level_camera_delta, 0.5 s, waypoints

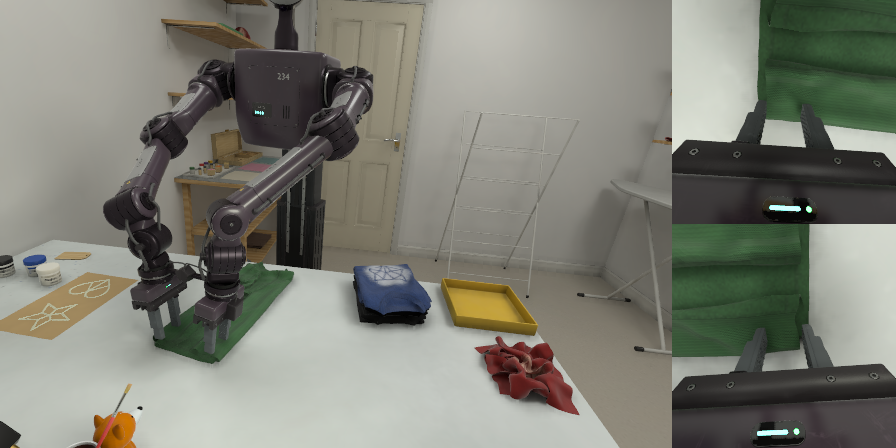R -347 514 655, 11 99 -6, -28 -3 -96, 40. L -224 513 619, -12 99 1, 29 3 96, 40. Base. Camera 548, 2 34 94, 100 -7 0

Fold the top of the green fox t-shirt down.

R503519501503501499500 L500520503503500499500 B500500500
